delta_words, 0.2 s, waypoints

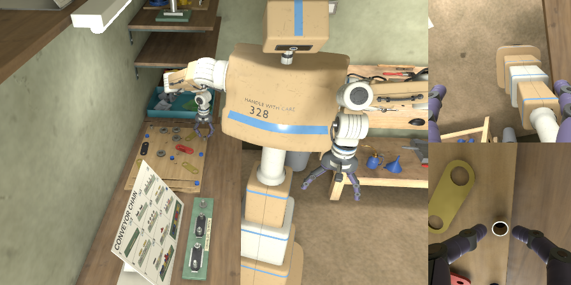R -59 1115 1458, 0 100 -1, 100 0 -8, 30, tips 0 -24 146, 0 23 146. L 334 716 667, 0 100 0, -96 0 29, 126, tips 0 75 146, 0 -74 147. Base. Camera 1160, 0 63 78, 100 0 0

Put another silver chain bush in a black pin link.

R right 1 down 11 away 1 tipaway 0 close 8t500504500i500496500 L right 0 tipaway 0 B500500500
